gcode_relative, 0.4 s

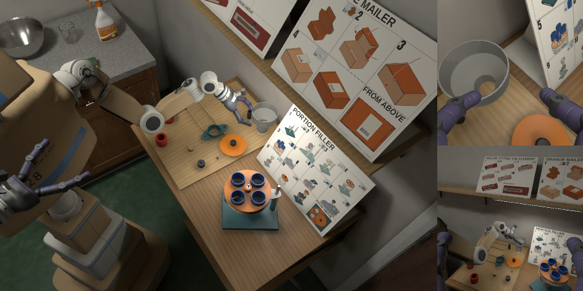R 284 -25 603, 18 98 -7, 98 -18 1, 126, tips 0 -74 146, 0 74 147. L 485 638 164, 67 23 -71, 33 -95 0, 66, tips 0 42 146, 0 -41 146. Base. Camera 799 -250 1289, -26 51 -82, 89 46 0

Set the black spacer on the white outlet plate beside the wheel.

T1 G91 G1 X0.1 Y0.5 Z0.0
T2 G91 G1 X-41.8 Y69.5 Z-41.1 A0.6 B-2.3 C6.3 S66.2
